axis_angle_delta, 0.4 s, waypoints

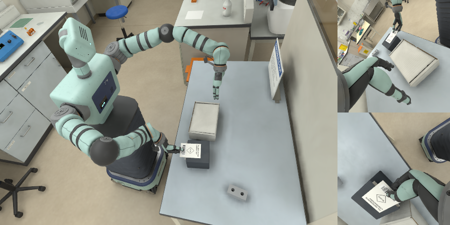R 524 -120 876, 95 17 -26, -25 -5 -97, 0, tips 13 33 104, 17 42 105, 3 42 105. L 634 216 975, 2 16 -99, -7 99 15, 81, tips 13 8 104, 18 -87 105, 3 -87 105. Base. Camera 735 -526 1762, -31 55 -78, 94 31 -16

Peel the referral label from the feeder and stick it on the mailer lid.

right position: 0.0 0.1 0.2; rotation: -0.01 1.00 0.01 2.1; thumb: 0.1 0.9 -0.3; index: 0.0 -0.7 -0.3; middle: 0.0 -0.4 -0.2
left position: 0.0 0.1 0.0; rotation: -0.86 -0.46 -0.21 0.9; thumb: 0.0 0.0 0.1; index: 0.0 0.0 0.0; middle: 0.0 0.0 0.0
base: 0.0 0.0 0.0
